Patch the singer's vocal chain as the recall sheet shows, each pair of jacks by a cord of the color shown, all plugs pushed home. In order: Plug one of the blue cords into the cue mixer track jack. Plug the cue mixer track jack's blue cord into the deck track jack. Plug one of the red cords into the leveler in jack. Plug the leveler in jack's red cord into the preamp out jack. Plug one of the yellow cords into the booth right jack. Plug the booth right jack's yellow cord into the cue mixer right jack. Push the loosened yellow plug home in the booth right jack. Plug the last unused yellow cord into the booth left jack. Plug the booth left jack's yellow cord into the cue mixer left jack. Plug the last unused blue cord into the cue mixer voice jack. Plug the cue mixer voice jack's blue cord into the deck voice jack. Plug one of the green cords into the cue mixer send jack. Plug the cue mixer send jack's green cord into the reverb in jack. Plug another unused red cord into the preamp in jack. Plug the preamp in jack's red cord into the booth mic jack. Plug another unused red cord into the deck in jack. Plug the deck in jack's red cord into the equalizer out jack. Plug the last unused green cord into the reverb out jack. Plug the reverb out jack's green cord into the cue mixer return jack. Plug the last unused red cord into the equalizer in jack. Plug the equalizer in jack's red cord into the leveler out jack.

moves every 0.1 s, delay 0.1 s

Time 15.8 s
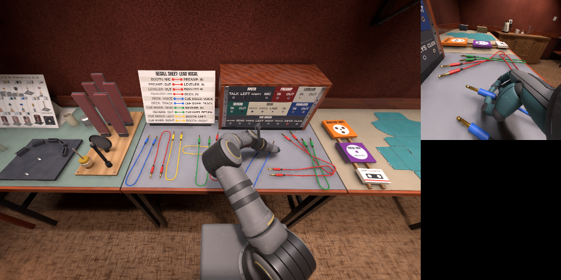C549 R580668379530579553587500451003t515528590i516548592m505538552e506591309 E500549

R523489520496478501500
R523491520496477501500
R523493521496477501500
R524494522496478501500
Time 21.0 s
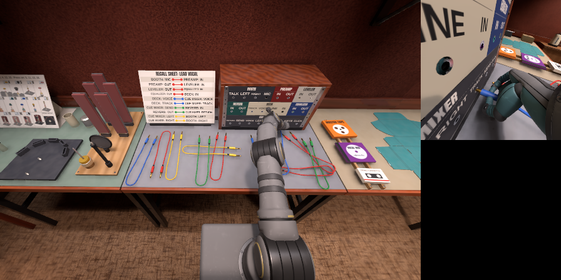C549 R597665414503585553600500494001t512529589i516547590m505538552e542600320 E500549

R499500518t506520489i504482488
hold
R500500508
hold
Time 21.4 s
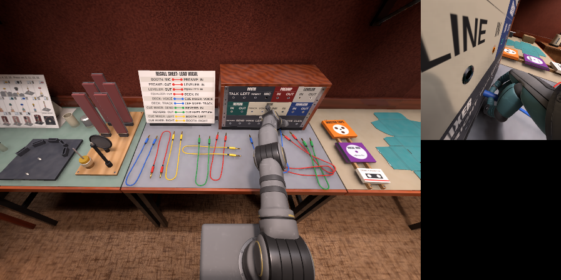C549 R596665418503585553600500494001t510529589i516547590m505538552e545605320 E500549

hold
hold
R500500504
R499500501
R499500499
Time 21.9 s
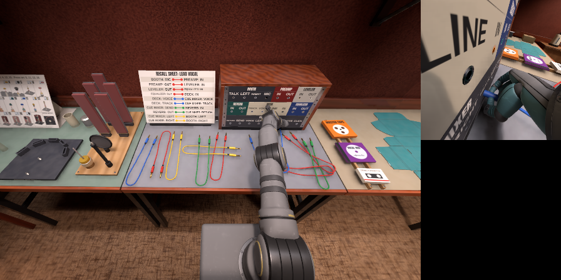C549 R597664418503584553600500494001t510529589i516547590m505538552e546606321 E500549

R500500498
R500500498
hold
hold
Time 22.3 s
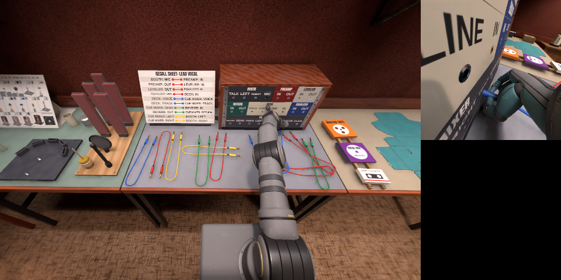C549 R596664416503584554600500495001t511529589i516547591m505538552e544603320 E500549

hold
Rt504515492i503485491
Rt501505498i501494498
Rt500499500i500501500
Rt500499500
Rt500499499i500502499
Rt500498500i500502500
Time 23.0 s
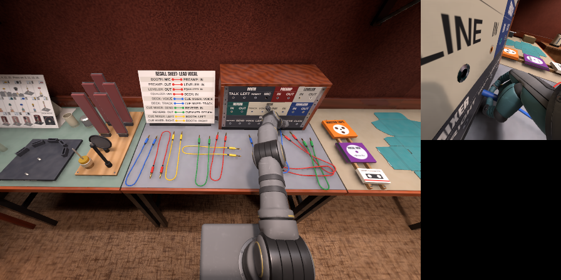C549 R596664416502584553600500495004t511527590i516549591m505538552e543603319 E500549

Rt500494501i499506500m500499502
Rt501492501i498509500m500497504
R500500500t502496501i499506500m500498507
Rt502499500m500501508
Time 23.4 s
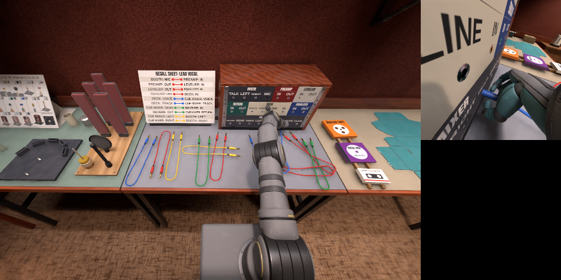C549 R596664416502584553600500495013t512521590i514556591m505536554e543602320 E500549

Rt502501500m500501509
Rm499501508
Rm499501508
Rm499502508
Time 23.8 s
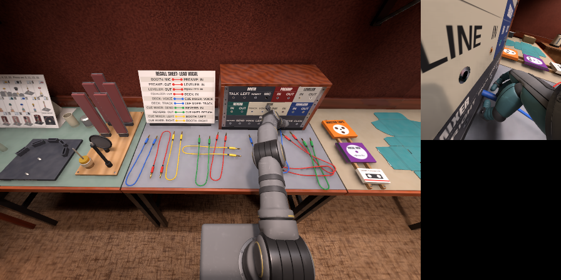C549 R596664416502584553600500495013t514521590i514558591m505536560e543602320 E500549

hold
R502502499
R502499496m500503506
R502493492
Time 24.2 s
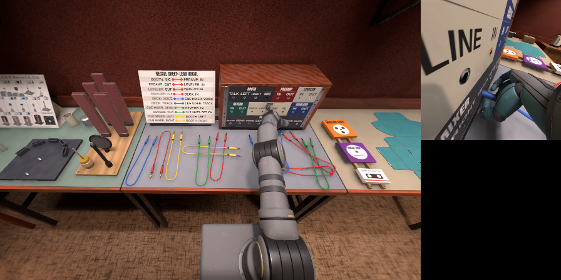C549 R596663416502585553600500495013t514521590i514558591m505536563e543602320 E500549

R501486486
R500478475499499500500m500501503
R497473463497499500500m500500498
R486476454494497500500m500499497
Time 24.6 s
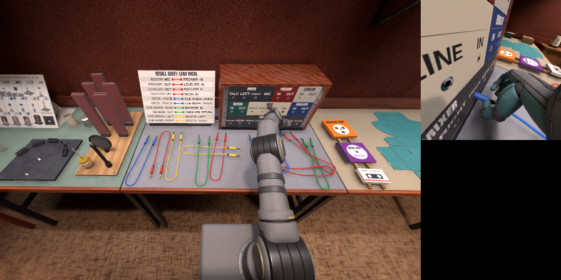C549 R596659411502585553600500496014t514521590i514558591m505538568e540594318 E500549

R472482452492496500500m500499497e473447475
R455491461490495500500m500499498
R443497471489495500500m500500498
R435503482488495500500m500500498
